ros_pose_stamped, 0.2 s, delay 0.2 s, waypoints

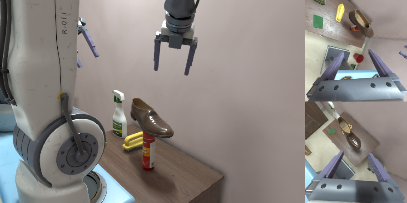R 653 -59 1274, 32 40 -86, 66 -74 -10, 80. L 553 292 1267, 26 -43 -87, 42 -76 50, 80. Camera 186 -497 1377, 64 71 -31, 75 -66 3
right_pose: {position: {x: 0.6526, y: -0.0590, z: 1.2742}, orientation: {x: -0.905, y: -0.331, z: -0.228, w: 0.140}}
right_gripper: {position: 0.0800}
left_pose: {position: {x: 0.5526, y: 0.2919, z: 1.2675}, orientation: {x: 0.935, y: 0.243, z: 0.074, w: 0.248}}
left_gripper: {position: 0.0800}

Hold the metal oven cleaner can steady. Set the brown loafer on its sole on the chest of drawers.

right_pose: {position: {x: 0.6938, y: 0.0230, z: 1.1908}, orientation: {x: -0.838, y: -0.479, z: -0.211, w: 0.154}}
left_pose: {position: {x: 0.5736, y: 0.2586, z: 1.1256}, orientation: {x: 0.755, y: 0.479, z: -0.042, w: 0.445}}
